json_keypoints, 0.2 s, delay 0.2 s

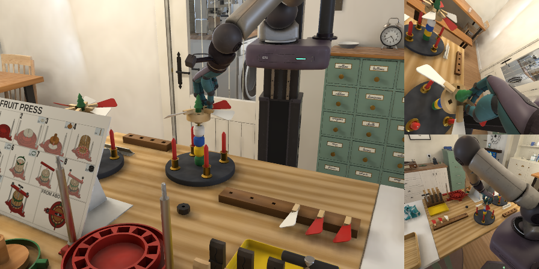R 417 -158 211, -10 7 -99, -61 -79 1, 8, tips 14 35 124, 23 57 125, 6 57 125, -10 43 56, -22 42 51. Base. Camera 1442 183 537, -88 -31 -36, -32 95 -3
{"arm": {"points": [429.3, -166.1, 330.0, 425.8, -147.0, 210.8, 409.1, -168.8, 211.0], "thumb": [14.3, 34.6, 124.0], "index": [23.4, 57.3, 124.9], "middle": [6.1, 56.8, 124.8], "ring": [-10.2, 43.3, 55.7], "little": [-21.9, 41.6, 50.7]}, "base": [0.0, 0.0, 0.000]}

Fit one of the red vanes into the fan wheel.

{"arm": {"points": [429.3, -165.5, 328.0, 430.1, -141.9, 208.7, 406.3, -173.8, 208.9], "thumb": [15.1, 27.3, 124.3], "index": [23.3, 65.0, 125.4], "middle": [6.1, 64.7, 125.1], "ring": [-10.3, 42.4, 57.6], "little": [-21.7, 41.1, 52.6]}}
